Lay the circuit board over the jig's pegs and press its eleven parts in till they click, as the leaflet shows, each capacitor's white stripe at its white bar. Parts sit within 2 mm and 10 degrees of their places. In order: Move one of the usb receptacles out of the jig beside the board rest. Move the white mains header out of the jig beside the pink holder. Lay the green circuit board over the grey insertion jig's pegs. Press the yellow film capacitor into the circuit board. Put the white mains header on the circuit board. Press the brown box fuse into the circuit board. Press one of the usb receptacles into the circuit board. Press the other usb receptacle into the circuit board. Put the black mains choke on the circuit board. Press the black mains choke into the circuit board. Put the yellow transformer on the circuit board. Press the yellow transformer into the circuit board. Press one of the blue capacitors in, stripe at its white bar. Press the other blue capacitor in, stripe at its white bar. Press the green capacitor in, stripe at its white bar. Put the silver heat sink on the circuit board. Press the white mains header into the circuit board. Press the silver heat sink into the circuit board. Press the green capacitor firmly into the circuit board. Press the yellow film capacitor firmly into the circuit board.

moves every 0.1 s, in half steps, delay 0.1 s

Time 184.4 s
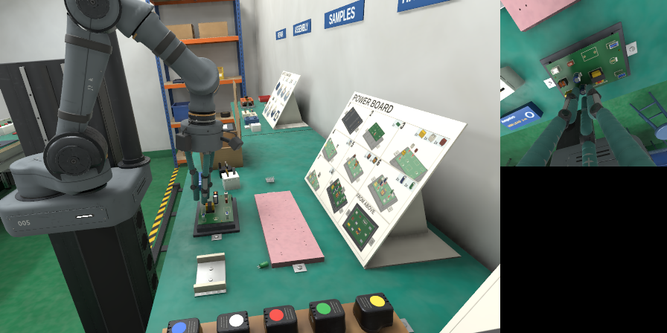C521 R459585426487599501542507410015e426474409

R500510502498500500510
R500508502498500500504
hold
hold
hold
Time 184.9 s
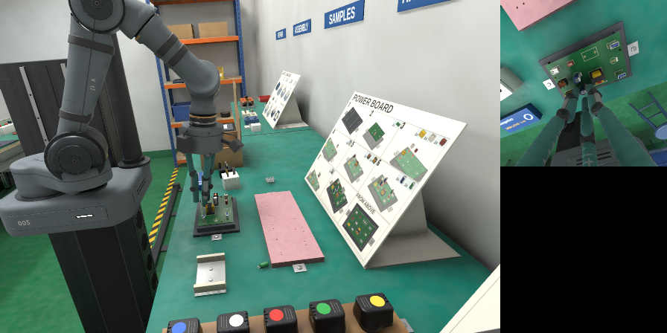C521 R459587426486599500542506410019e427475410

R504500499
R508498498
R509484496502496498500
R511470492503488495505
R515472481507466493500
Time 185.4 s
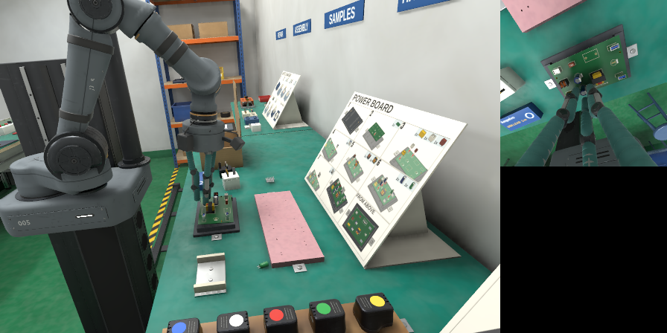C521 R460584425488599501546507411020e425474409

R520486468510442488500
R525496461509430484500
R527498458509424482500
R527498460507422482500
R529500460504422481500
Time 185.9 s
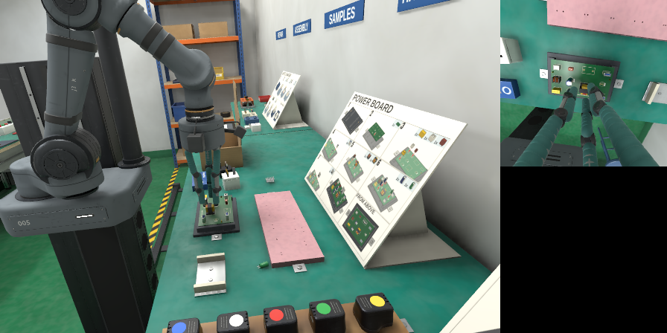C521 R467582415500600505590503456025e420473400

R529500460502424479500
R527500458502424479500
R527498458500422478500
R528500458495422476500
R528500458493424477500
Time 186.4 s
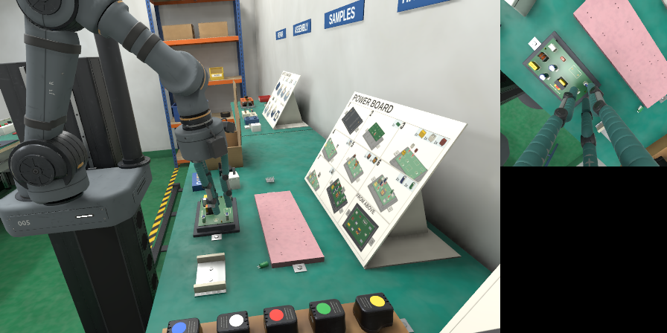C521 R474582404514599510595484526025e417474392

R529500460493424475500
R527498460491424473500
R527498458487424474500
R527498458485426474500
R528498458484426472500
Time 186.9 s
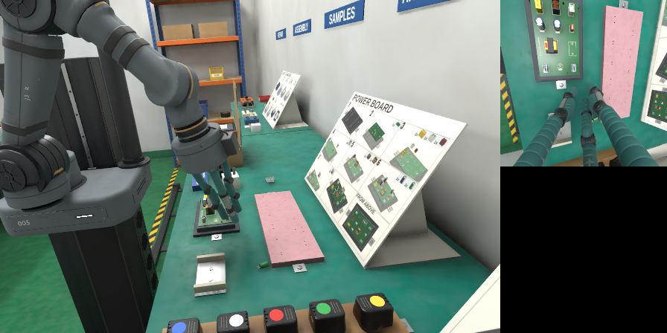C521 R481582393527595515551473582025e414476384

R528498458482426471500
R527498458480428471500
R527498460478430470500
R527498460475430468500
R527498460474430468500
